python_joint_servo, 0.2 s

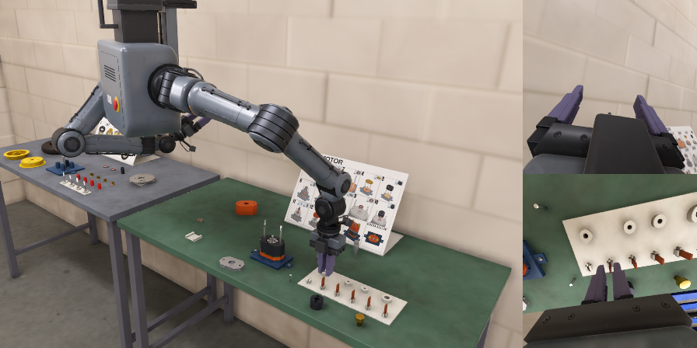R joints 72 76 -112 88 -50 -3 -98, 362 -541 918, 1 0 -100, 34 -94 1, 15. L joints -52 -6 1 138 -7 35 -4, 328 232 1246, 86 0 51, 0 -100 0, 94. Torso joints 588. Base. Camera -401 -1396 1640, 49 80 -35, 85 -52 2
right.servo_j([1.262, 1.323, -1.958, 1.534, -0.877, -0.057, -1.713])
right.gripper.move(0.015)
left.servo_j([-0.910, -0.107, 0.020, 2.404, -0.130, 0.613, -0.071])
left.gripper.move(0.094)
torso.move(0.588)
base.move(0.000, 0.000, 0.000)

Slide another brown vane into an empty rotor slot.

right.servo_j([1.235, 1.292, -1.963, 1.496, -0.853, -0.043, -1.713])
left.servo_j([-0.911, -0.107, 0.020, 2.404, -0.130, 0.613, -0.071])
